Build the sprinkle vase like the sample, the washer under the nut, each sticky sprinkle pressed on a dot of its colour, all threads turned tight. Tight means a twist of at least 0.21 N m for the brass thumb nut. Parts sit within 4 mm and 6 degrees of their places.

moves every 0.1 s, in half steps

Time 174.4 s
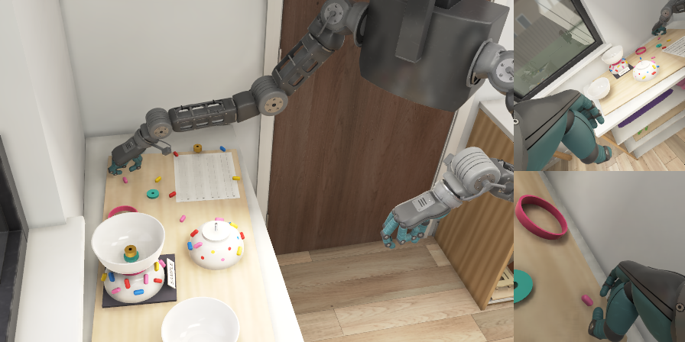C539 R406789594483595526413498452011t517528607i518566607m507544574r490540566e519729625 L590719462500600500598500520040t515481625i523426625m506426625r490460566e692706491

R493534485
R496532492
R497524498
R500516500
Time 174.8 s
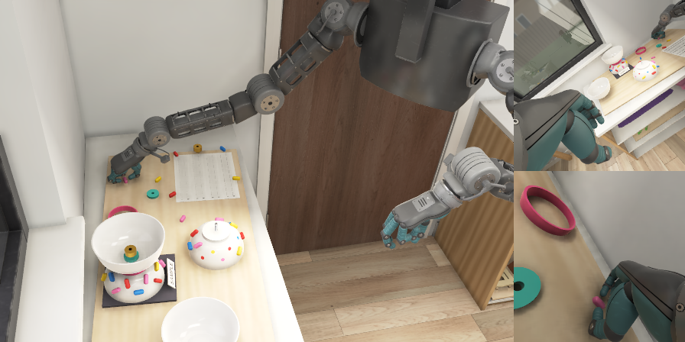C539 R405795593484595526413499451011t517528607i518566607m507544574r490540566e516726622 L590719462500600500598500520040t515481625i523426625m506426625r490460566e692706491

R500508500
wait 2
R501504498t501505500i500496501
hold
R504504498i500496500
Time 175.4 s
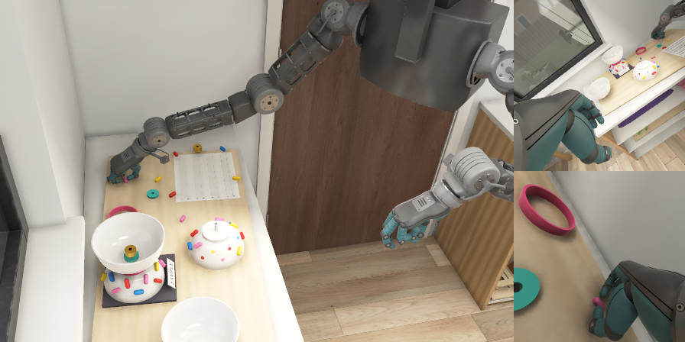C539 R405795592483595526413498451008t517530606i518564608m507544574r490540566e515725622 L590719462500600500598500520040t515481625i523426625m506426625r490460566e692706491

R504502501t500502500i501495500m499500501
R504500501
R502498501t500501500
R502496501t500502500
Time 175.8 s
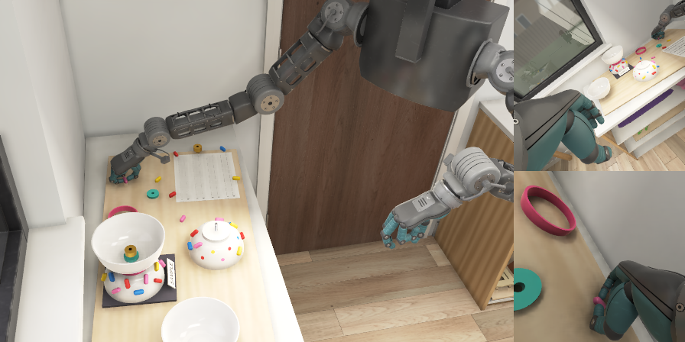C539 R405795592484595526413498451002t518534606i519559608m506543574r490540566e516726622 L590719462500600500598500520040t515481625i523426625m506426625r490460566e692706491

R500494500t500499500
R500494500t500501499i500496499m500500499r500500499
R500494500t501504497i501494497m501500497r500500497
R500492500t501506497i501493497
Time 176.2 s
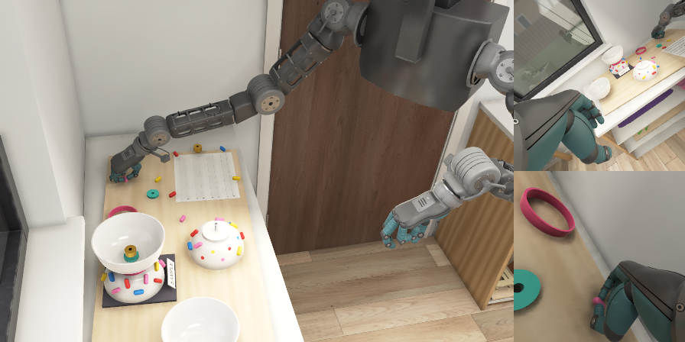C539 R405794593484595526413499451001t518534606i519557607m506543573r490540565e516726622 L590719462500600500598500520040t515481625i523426625m506426625r490460566e692706491

R500488500m500500497r500500497
Rt500507497i501494497m500500497r500500497
Rm500500497r500500497
Rt500506497i501494497m500500497r500500497
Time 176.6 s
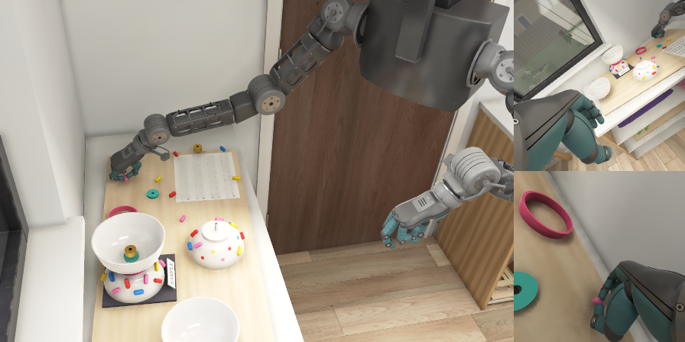C539 R405793592484595526413498451000t518535606i519557608m506543569r490540561e517727623 L590719462500600500598500520040t515481625i523426625m506426625r490460566e692706491

Rt500505498i501495498m500500497r500501497
R501496498t500504498m500500497
R505474493499500497500i500496498m500500497r500501498
R510454485498502492500t500502499i500497498m500501498r500501499
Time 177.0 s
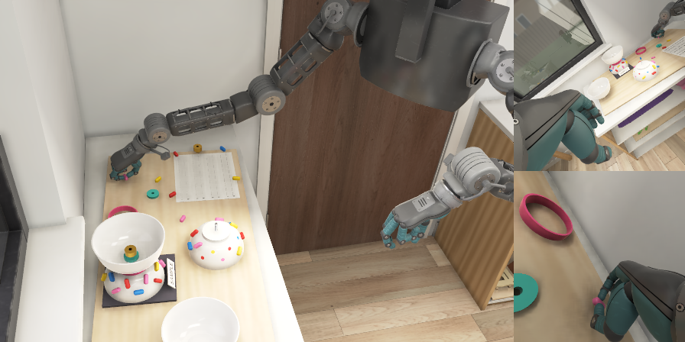C539 R406792592484595526413499451000t517535606i519556608m507544566r490541558e517727623 L590719462500600500598500520040t515481625i523426625m506426625r490460566e692706491

R529444462493506475500m500501500r500501500
R550444435486508461500t500501499i500498499m500500502r500500502
R562458417484510453500i500499499m500500504r500500503e489476442
R570476410484510450500r500499503
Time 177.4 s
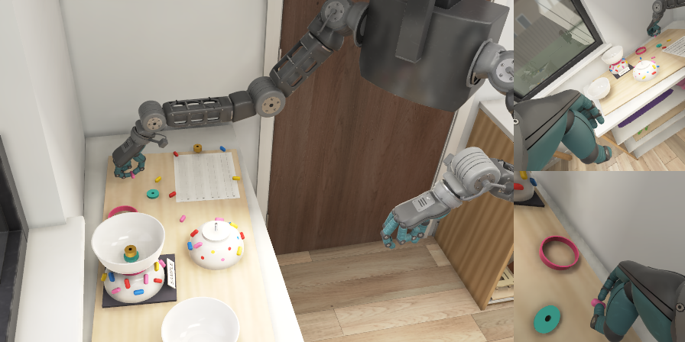C539 R414780582505598519412513455001t517534606i519556608m507544566r490542559e516725615 L590719462500600500598500520040t515481625i523426625m506426625r490460566e692706491

R573490405484510450500t500501500m500500503r500499503
R573498407482510451500i500498499
R575504408484510453500t500502499r500501500
R577510410484510453500m500500499r500501499
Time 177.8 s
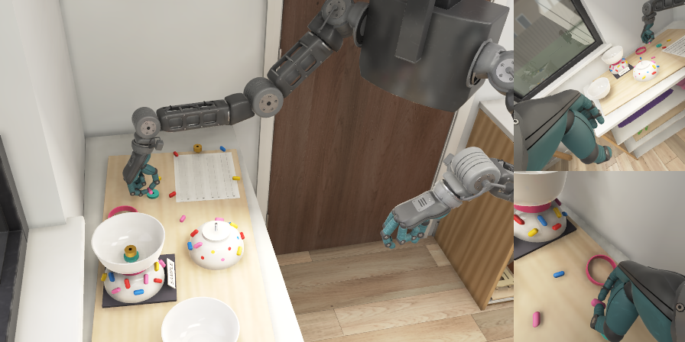C539 R434778559545589504420543458001t517534606i519556607m507544569r490541562e513717604 L590719462500600500598500520040t515481625i523426625m506426625r490460566e692706491

R578514411485510455500i500498499
R579518416486508457500
R574522427487508462500
R566522439488508468500
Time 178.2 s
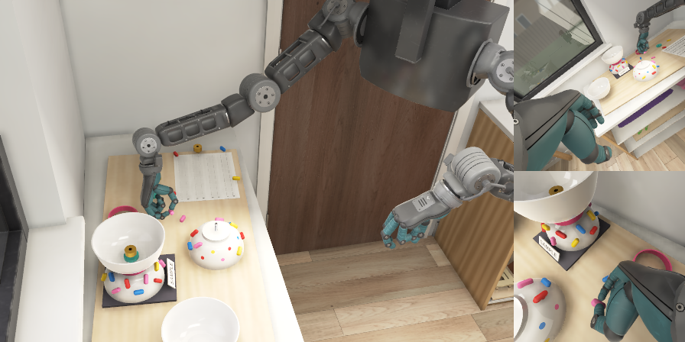C539 R452781540571570492434562458001t517534606i519556608m507544568r490542561e510709596 L590719462500600500598500520040t515481625i523426625m506426625r490460566e692706491

R557522452491506477500
R538516470495502487500
R522510486
R507502497
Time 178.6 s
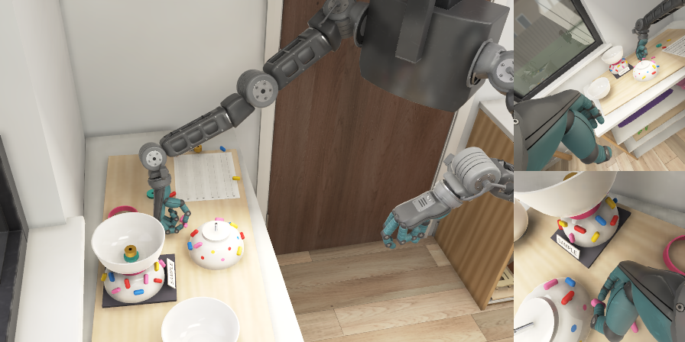C539 R461784533578561487441568456001t517534606i519556608m507544568r490542561e509706594 L590719462500600500598500520040t515481625i523426625m506426625r490460566e692706491

hold
hold
R498500499
hold
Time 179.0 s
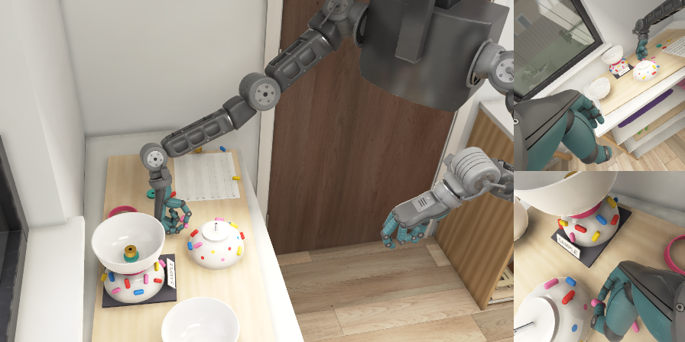C539 R462785533578561487441568456001t517534606i519556608m507544568r490542561e510707594 L590719462500600500598500520040t515481625i523426625m506426625r490460566e692706491

hold
R499500502492510497500
R501502503485522494500
R503504507483526493500
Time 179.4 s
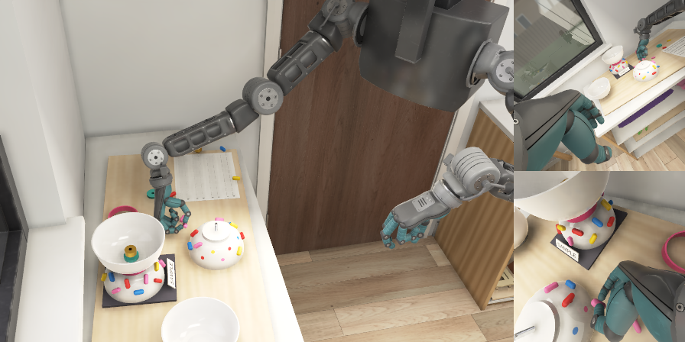C539 R461784532578559481439567457001t517534606i519556608m507544568r490542561e514713595 L590719462500600500598500520040t515481625i523426625m506426625r490460566e692706491

R504502505480526494500
R501500503480524494500
R502504504483524493500
R501504503483524493500
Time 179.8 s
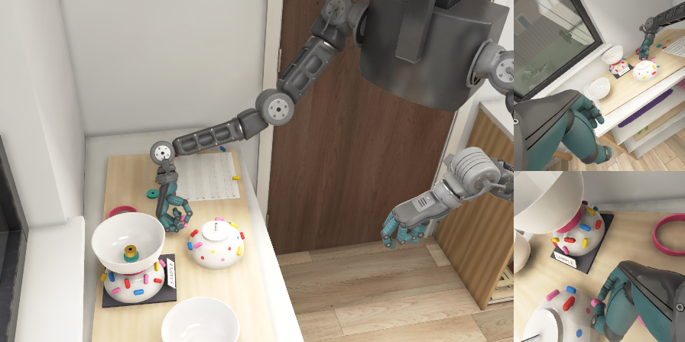C539 R462785532575551459435564460001t517534606i519556608m507544568r490542561e523722597 L590719462500600500598500520040t515481625i523426625m506426625r490460566e692706491

R502502504483524493500
R501500503488514496500
hold
hold
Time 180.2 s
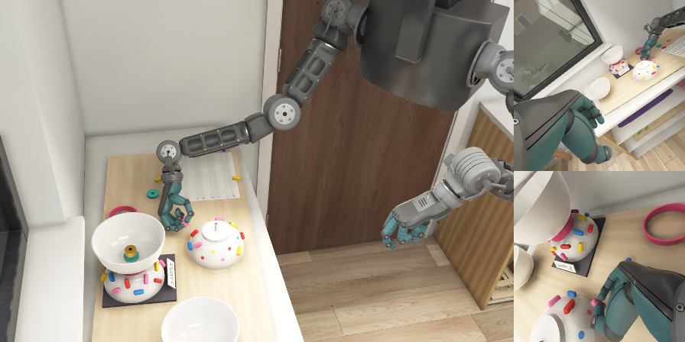C539 R462785532571543444432562462001t517534606i519556608m507544568r490542561e527726597 L590719462500600500598500520040t515481625i523426625m506426625r490460566e692706491

hold
hold
R512504494501500498500
R520506485502498497500
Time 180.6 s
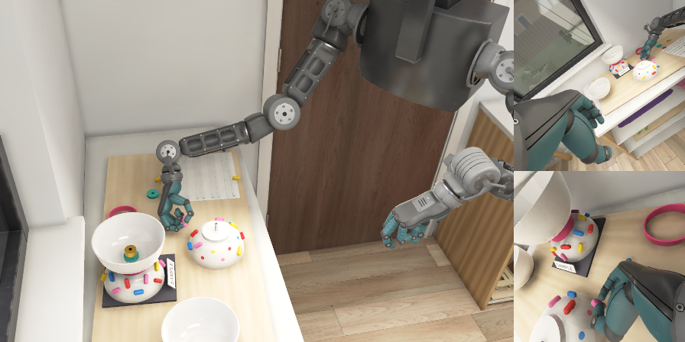C539 R463785532571543444432563462001t517534606i519556608m507544568r490542561e528726597 L590719462500600500598500520040t515481625i523426625m506426625r490460566e692706491

R524510483
R519508486
R516508491
R513508495
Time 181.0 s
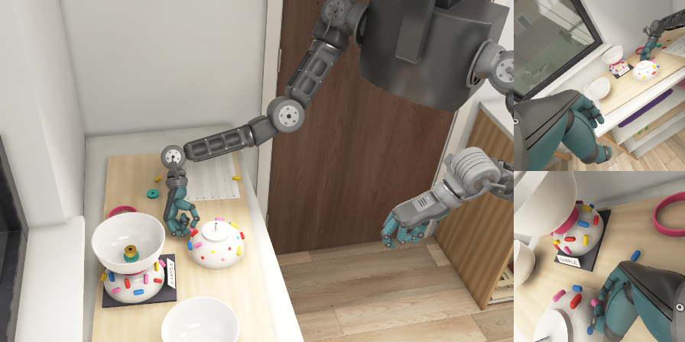C539 R467787529572543445433564462001t517534606i519556608m507544568r490542561e531727596 L590719462500600500598500520040t515481625i523426625m506426625r490460566e692706491

R509506497
R507504497
hold
hold
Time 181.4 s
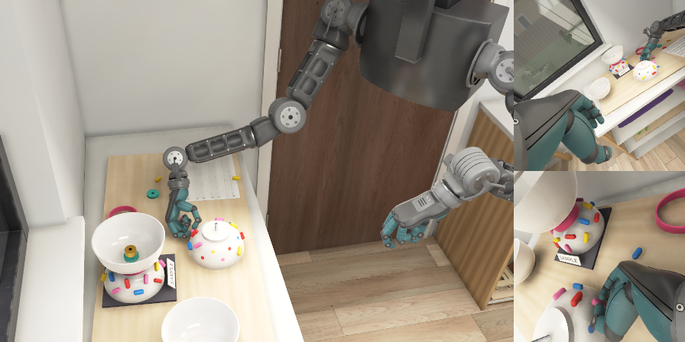C539 R468787528572543445433564462001t517535606i518557608m507544568r490542561e532727596 L590719462500600500598500520040t515481625i523426625m506426625r490460566e692706491

Ri501496499r500500499
Rt501503499i501496498m500500499
Rr500500499
Rt500501500i500499500
R501502498t500499500i500501500m500500501r500500501
R500500500t499496500i499504500
R496498502t500494500i499506500
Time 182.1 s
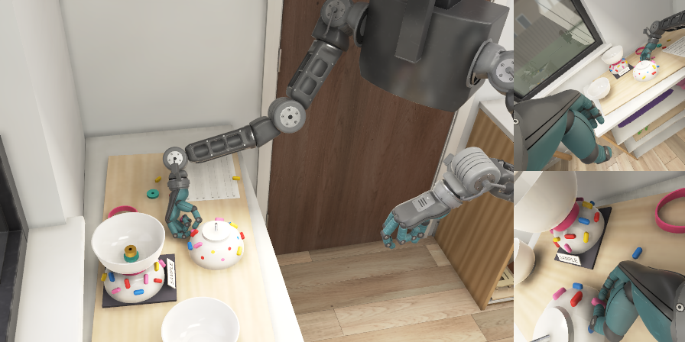C539 R468787528572543445433564462004t517532606i518559608m507544568r490542561e531727596 L590719462500600500598500520040t515481625i523426625m506426625r490460566e692706491

R488494506t500494501i499508500m500500503r500499503
R479490510t500497501i499505500m500500504r500499504
R467486516501496506500m500500504
R456480518501490513500m500500503r500500502
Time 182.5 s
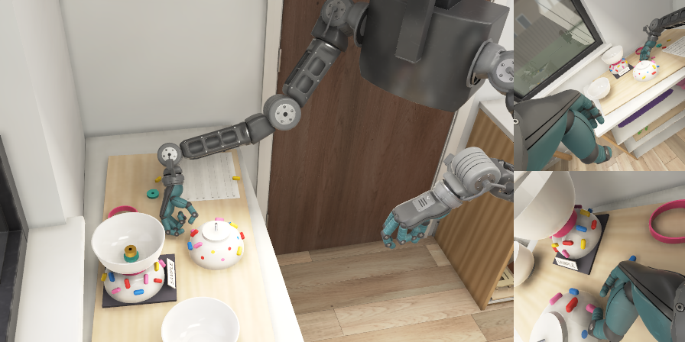C539 R463785531572545447432562461012t517528607i517565608m507544572r490541565e528725597 L590719462500600500598500520040t515481625i523426625m506426625r490460566e692706491

R447476517500478524500
R447476514501468537500r500500501
R450478509502464543500
R459484506502462543500
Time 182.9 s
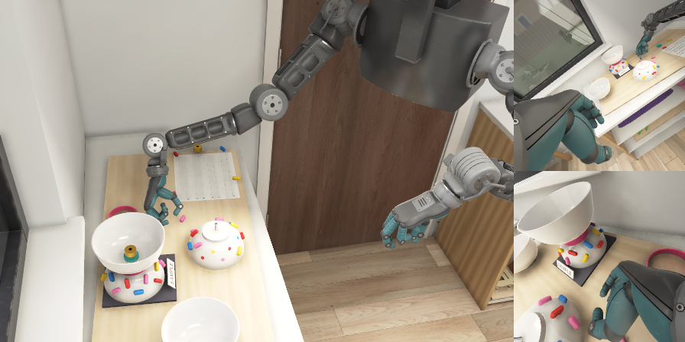C539 R452781535567565464429543445011t517528607i517565608m507544574r490541566e518719599 L590719462500600500598500520040t515481625i523426625m506426625r490460566e692706491

R463488504502462543500
R467490502502464543500
R470492501502464543500
R473496501502464543500
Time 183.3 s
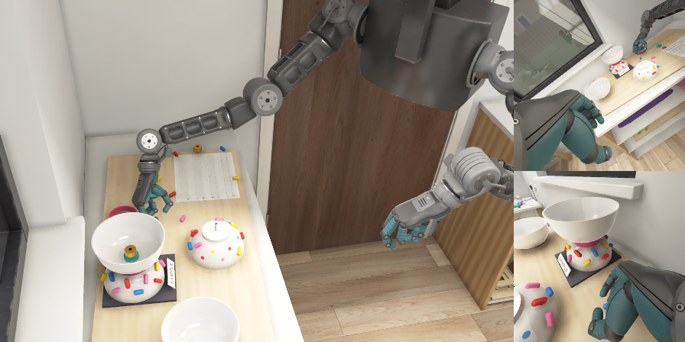C539 R444780536551584482437522426011t517528607i517565608m507544574r490541566e513714599 L590719462500600500598500520040t515481625i523426625m506426625r490460566e692706491

R476498500502464543500
R477502499502464543500
R478508500500462542500
R480512501502462543500
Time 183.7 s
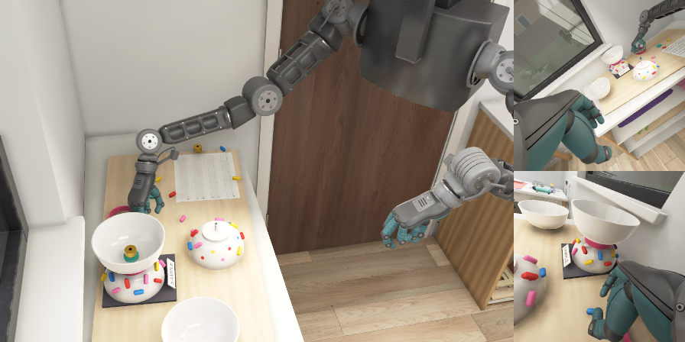C539 R438781536525597494456506410011t517528607i517565608m507544574r490541566e513714600 L590719462500600500598500520040t515481625i523426625m506426625r490460566e692706491

R483520500502464543500
R488530499502466540500
R494534501501476527500
R496528502501488513500
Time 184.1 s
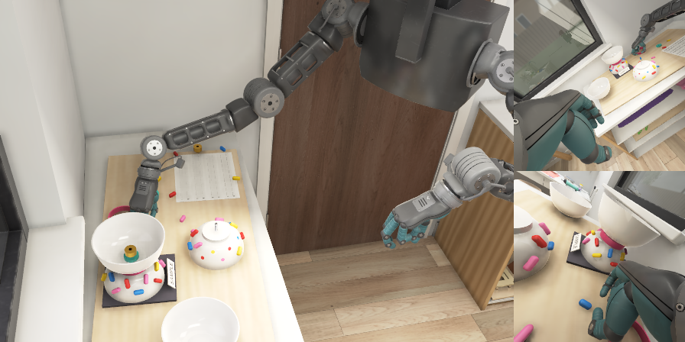C539 R435788537501600498475498403011t517528607i517565608m507544574r490541566e514716601 L590719462500600500598500520040t515481625i523426625m506426625r490460566e692706491

R497516501501496506500
hold
hold
hold
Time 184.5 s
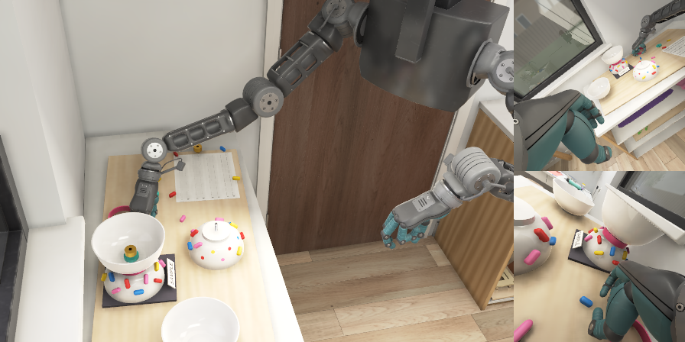C539 R434789537500600498476498403011t517528607i517565608m507544574r490541566e513716601 L590719462500600500598500520040t515481625i523426625m506426625r490460566e692706491

R510510492498498499500
R521522488498496499500
R520526489
R512526494
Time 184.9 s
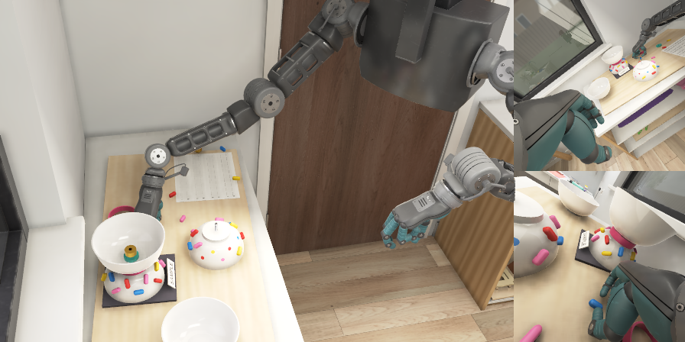C539 R438793535500600498478498402011t517528607i517565608m507544574r490541566e514716600 L590719462500600500598500520040t515481625i523426625m506426625r490460566e692706491

R504520498
R500512500
R500508500
hold
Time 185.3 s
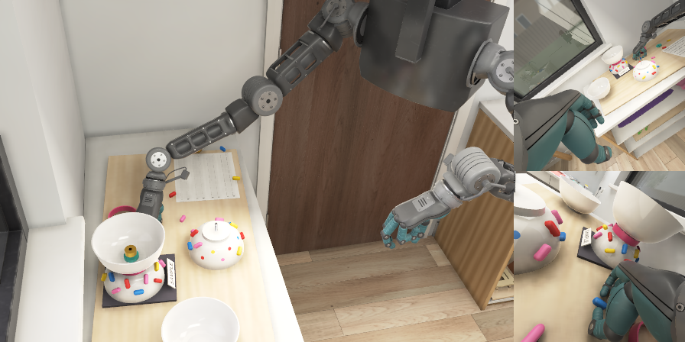C539 R438796535500600498478498403011t517528606i517565608m507544574r490541566e512714600 L590719462500600500598500520040t515481625i523426625m506426625r490460566e692706491

R500504500
hold
hold
hold
R503502499t500505500i501495500
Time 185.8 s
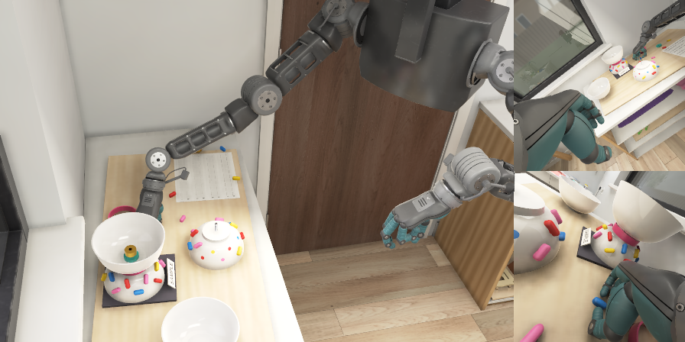C539 R438796535500600498478498403011t518528606i517565608m507544574r490541566e512713600 L590719462500600500598500520040t515481625i523426625m506426625r490460566e692706491

hold
R504500501i501495500
R503498499i500496500
Rt500501500
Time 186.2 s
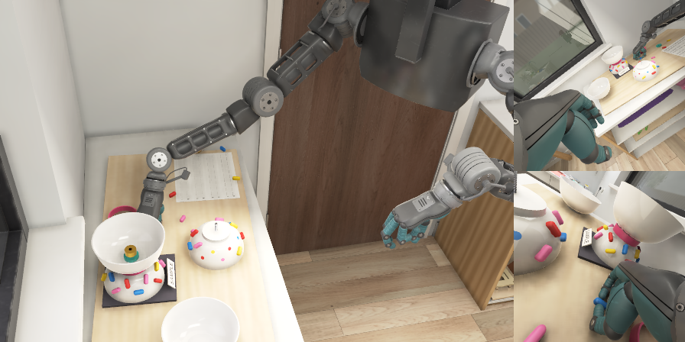C539 R438796534500600498478498403003t518533606i518559608m507544574r490541566e513715600 L590719462500600500598500520040t515481625i523426625m506426625r490460566e692706491

R500496500t500502500
R499494502
R502496501t500501499i500497499
R500494500t500504498i501494498m500500497r500500497
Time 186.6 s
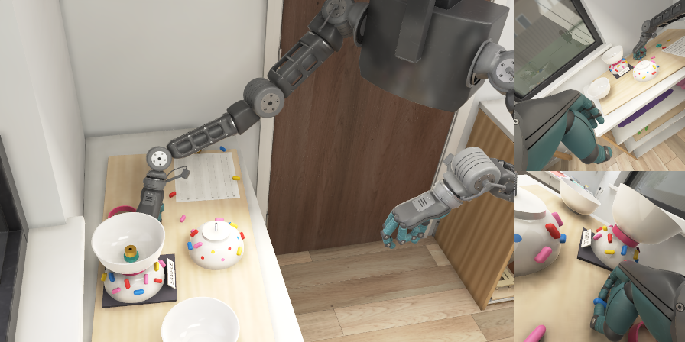C539 R438795535500600498478498403001t517534606i518557608m507544573r490541566e514716600 L590719462500600500598500520040t515481625i523426625m506426625r490460566e692706491

R498494499t501505497i502493497
R500490500i501494497m500500497r500500497
R500488500t501507497i501494497m500500497r500500497
Rt500506498m500500497
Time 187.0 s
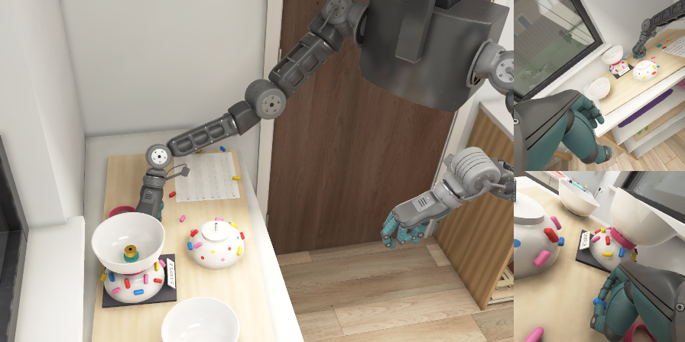C539 R438793534500600498478498403001t518534606i519556608m507544570r490541562e515717600 L590719462500600500598500520040t515481625i523426625m506426625r490460566e692706491

R500498500t500505498i501495498m500500497r500500497
Rt500504498i500496498m500500497r500501497
Rt500503499i500497498m500500497
Rt500502499
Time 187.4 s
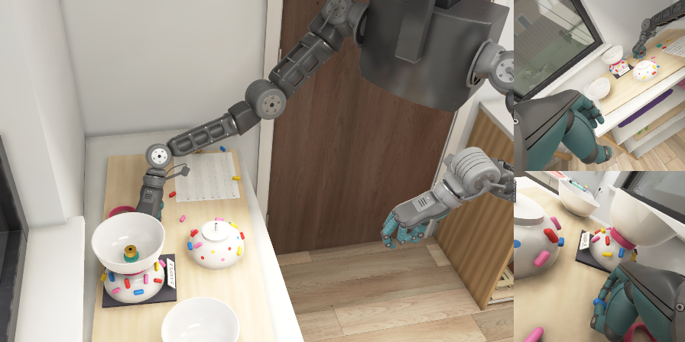C539 R438792535500600498478498403001t517534606i518556608m507544565r490542558e515717600 L590719462500600500598500520040t515481625i523426625m506426625r490460566e692706491

Rt500501500i500498499m500500501r500500501
R502492501m500500503r500500502e509504494
R503474502498498499500m500500504r500499503e518514495
R514454505489494495500t500501499i500499499m499500504r500499503e523526506
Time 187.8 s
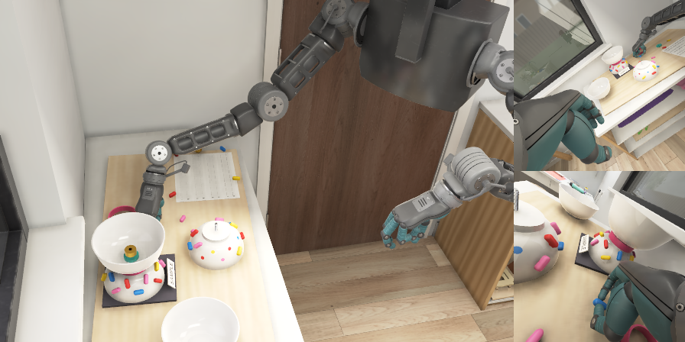C539 R439789534501600496479496402001t517534607i518556608m507544568r490541561e517718599 L590719462500600500598500520040t515481625i523426625m506426625r490460566e692706491

R527434514476486489500r500499503e527534516
R540434520467480485500m500500502
R546446522461478483500i500498499
R550462520459476482500t501503499i501497499m500500499r500501499
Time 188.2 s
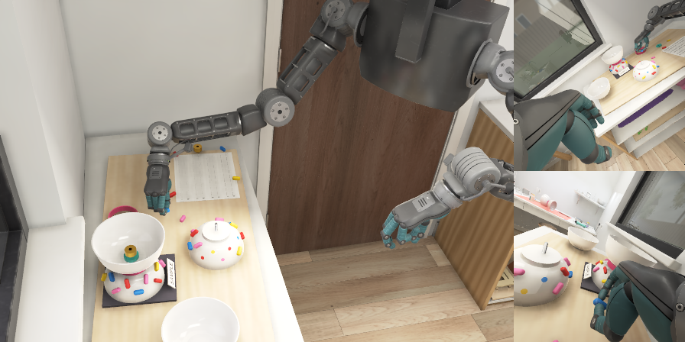C539 R448776537514595472491473404001t517534606i518557608m507543571r490540563e523725603 L590719462500600500598500520040t515481625i523426625m506426625r490460566e692706491

R554472517461476483500i501496499m500500498r500501498
R554480513462478481500m500500497r500501497
R556490510460478480500
R557502503460478480500t500502499i500498498
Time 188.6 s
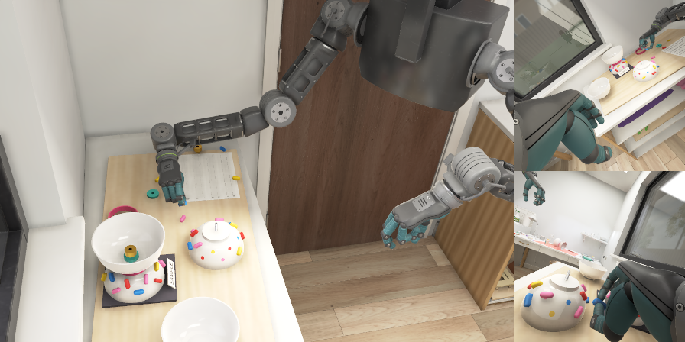C539 R459772539530583452500450413001t518534606i519556608m507543568r490542560e525728606 L590719462500600500598500520040t515481625i523426625m506426625r490460566e692706491

R558516494462478481500
R548522487470482487500t500501500i500498499m500500501r500500501
R531520483483490493500m500500502r500499502
R516514487
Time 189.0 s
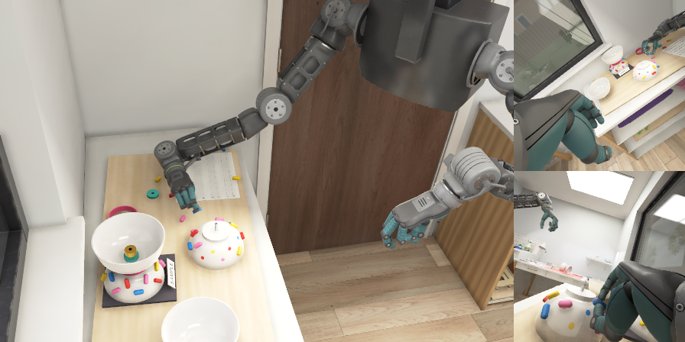C539 R470775536545567441504432427001t518534607i519556608m507543569r490541561e522726606 L590719462500600500598500520040t515481625i523426625m506426625r490460566e692706491

Rm500500502r500500502
Ri500499499
Rm500500502
Rr500499501
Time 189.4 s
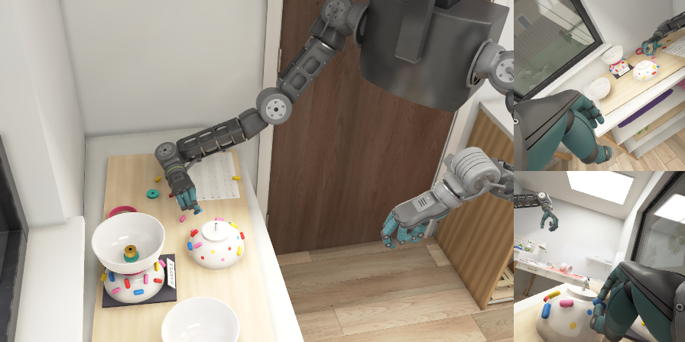C539 R471775536545567441504432427001t518534607i519556608m507543571r490541563e522726606 L590719462500600500598500520040t515481625i523426625m506426625r490460566e692706491

R503506495501498498500t500501499
R511514484501494498500t500502499
R513520477501492498500
R512520479i500498499
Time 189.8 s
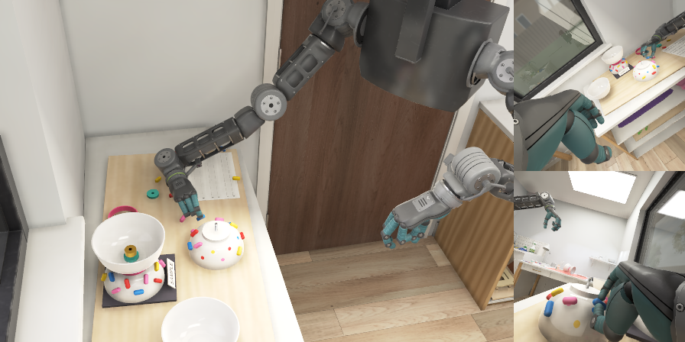C539 R473779532548567443506433426001t518534607i519556608m507543571r490540563e518722605 L590719462500600500598500520040t515481625i523426625m506426625r490460566e692706491

R510518485501498498500t500502499m500500499r500501499
R511516488
R506510492
R503506495r500500499
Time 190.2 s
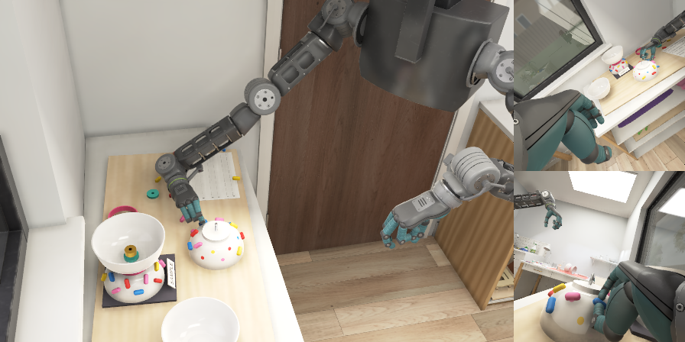C539 R475781531549567444506433426000t518534606i518557608m507543570r490541563e513718605 L590719462500600500598500520040t515481625i523426625m506426625r490460566e692706491

R503506495m500501499
Rt500502500i501497499m500501498r500500499
Rt500503499i501496499r500500498
Rm500500497r500501498
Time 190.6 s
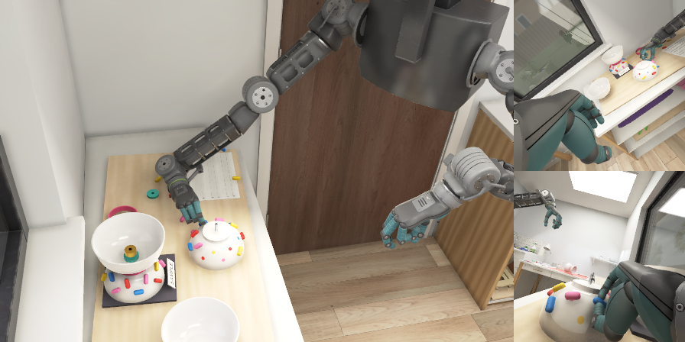C539 R475781530548567444507433426001t518535606i519557608m507544568r490541561e511716605 L590719462500600500598500520040t515481625i523426625m506426625r490460566e692706491

Rr500501498
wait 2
Rt499501500i500496498m500500501
R503504502498502499500r500499501
R502502504494502498500m500500502e484484509
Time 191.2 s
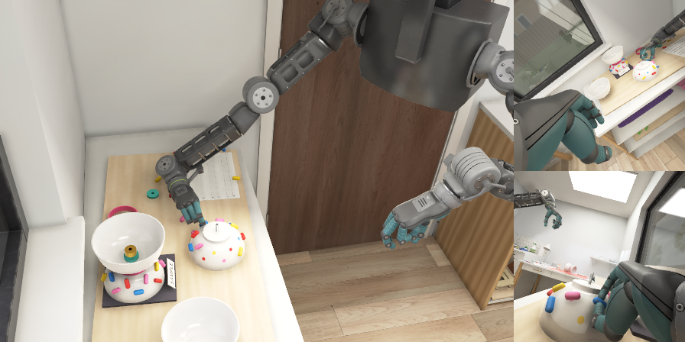C539 R475781530548566443506432427000t518535606i518557608m507544567r490542559e512717605 L590719462500600500598500520040t515481625i523426625m506426625r490460566e692706491

Ri501497498r500499502
R501502506498502499500t500501500i501496498
Re499498502
hold
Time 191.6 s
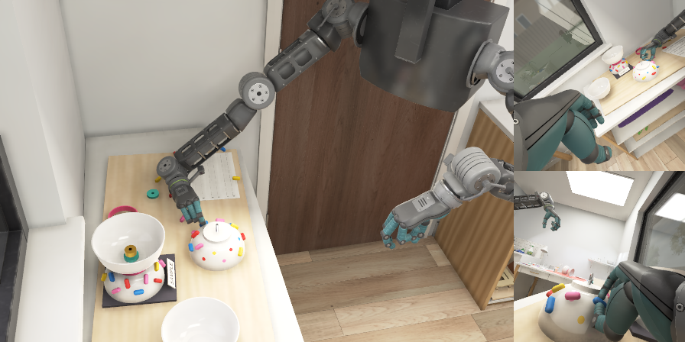C539 R475781530548565441505431428000t518535606i519558608m507544568r490541561e509713606 L590719462500600500598500520040t515481625i523426625m506426625r490460566e692706491

Ri501495498m500500499r500501499
hold
R501502503i500497499r500500499
Ri500500499m500500501r500499501e519524496
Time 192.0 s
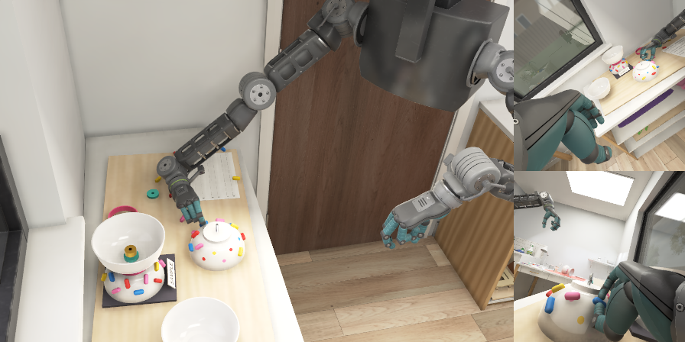C539 R475781530548565441505431428000t518535606i519557609m507544568r490542560e509714606 L590719462500600500598500520040t515481625i523426625m506426625r490460566e692706491

R501500506t500498500i500502500m500500501
R500498507t500495501i500504500
R496492509t500493501i499507499m500500501r500500501
R490488510i499507499m500500503r500500503
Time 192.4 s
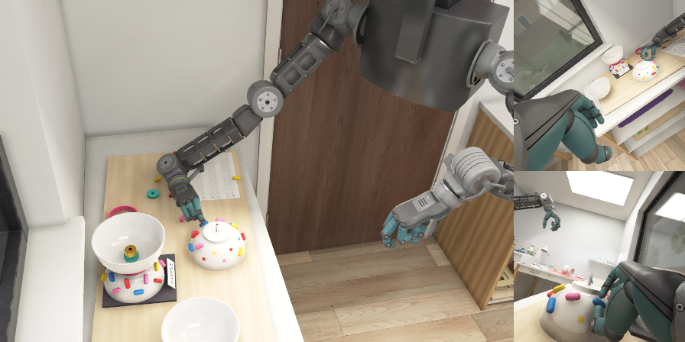C539 R474780531548565441504431428009t517530607i518564608m507544569r490541562e515720605 L590719462500600500598500520040t515481625i523426625m506426625r490460566e692706491

R486478517t500497500i499504500m500500504r500500503
R476466527m500500504r500500503
R478466529i500499500
R487480515
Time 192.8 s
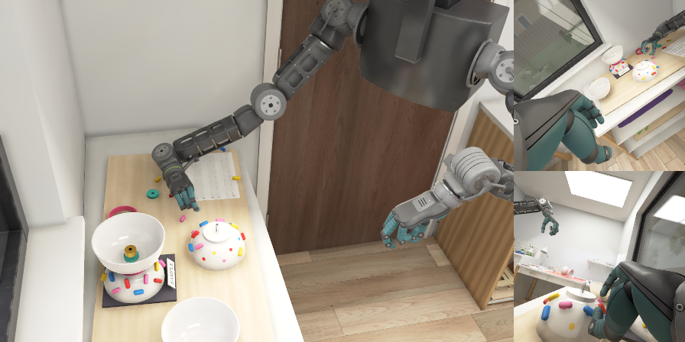C539 R470774536548565441505431428011t517528607i518566608m507544573r490541565e518723607 L590719462500600500598500520040t515481625i523426625m506426625r490460566e692706491

R498496503
hold
Rr500500501
R495498507507498500500
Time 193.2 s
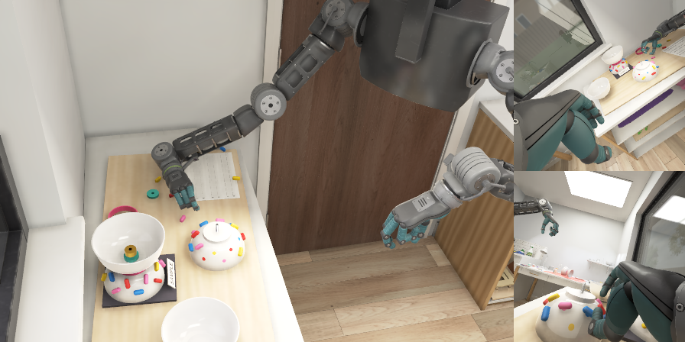C539 R470774537548565441504431428011t518528607i518566608m507544574r490541566e518723607 L590719462500600500598500520040t515481625i523426625m506426625r490460566e692706491

R489498516518498498500m499500501
R481496528532500495500e507506500
R473494540545504495500e511508502
R471490543552508495500
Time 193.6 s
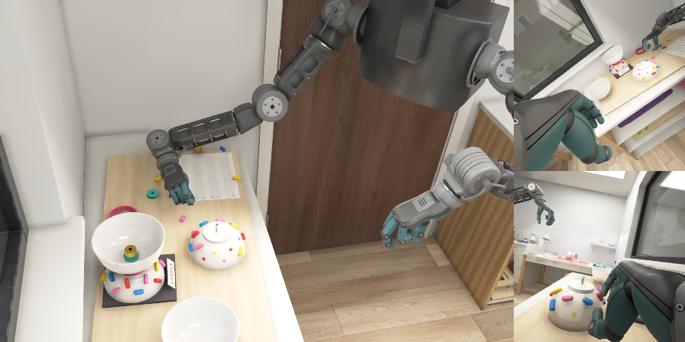C539 R465773544550577460502453412011t518528607i518566608m506544574r490541566e519724607 L590719462500600500598500520040t515481625i523426625m506426625r490460566e692706491

R472490544553512497500
R473490542552518499500
R476488539550524501500
R477486537548528504500
